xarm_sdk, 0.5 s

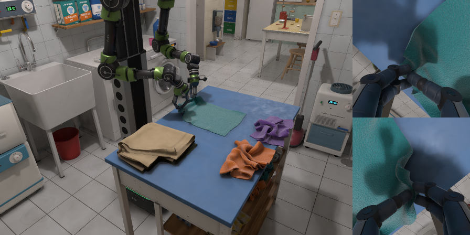R 337 -55 912, -5 -1 -100, -65 -76 4, 0, tips 0 -6 141, 12 9 144, -12 10 144. L 326 107 914, -5 0 -100, 70 -71 -3, 0, tips 0 2 140, 12 -8 145, -12 -4 143. Base. Camera 1110 -1167 1638, -51 70 -51, 82 57 -3
right.set_servo_cartesian([336.6, -54.7, 911.9, 177.7, 2.0, -40.5])
right.set_gripper_position(0)
right.move_thumb(0.0, -6.4, 141.0)
right.move_index(11.5, 9.5, 144.3)
right.move_middle(-11.5, 9.8, 144.1)
left.set_servo_cartesian([325.7, 107.4, 914.3, -178.0, 1.7, 44.4])
left.set_gripper_position(0)
left.move_thumb(0.0, 1.7, 140.5)
left.move_index(11.5, -8.1, 145.1)
left.move_middle(-11.5, -4.0, 142.7)
base.move(0.0, 0.0, 0.0)

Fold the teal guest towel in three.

right.set_servo_cartesian([340.4, -54.5, 915.9, 177.3, 2.5, -40.5])
right.move_thumb(0.0, 14.8, 127.9)
right.move_index(11.5, -9.1, 135.2)
right.move_middle(-11.5, -9.1, 134.8)
left.set_servo_cartesian([329.8, 107.9, 919.0, -177.4, 2.3, 44.5])
left.move_thumb(0.0, -17.9, 128.1)
left.move_index(11.5, 13.9, 134.1)
left.move_middle(-11.5, 12.1, 134.7)
base.move(-0.1, 0.1, 0.0)
